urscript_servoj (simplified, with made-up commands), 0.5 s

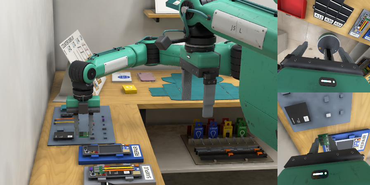R joints 85 56 -88 95 87 -88 138, 614 -359 66, 0 0 -100, -99 16 0, 34. L joints 126 48 -95 116 121 -99 69, 449 202 333, 0 0 -100, 0 -100 0, 110. Torso joints 549. Camera 845 1102 649, -27 -92 -29, -96 28 1
right: servoj([1.4831, 0.9830, -1.5310, 1.6527, 1.5173, -1.5399, 2.4048])
right: rq_move(176)
left: servoj([2.1973, 0.8440, -1.6531, 2.0201, 2.1144, -1.7364, 1.2046])
left: rq_move(0)
set_torso([0.549])

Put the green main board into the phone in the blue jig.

right: servoj([1.4633, 0.9225, -1.5528, 1.7510, 1.4933, -1.5147, 2.5656])
right: rq_move(181)
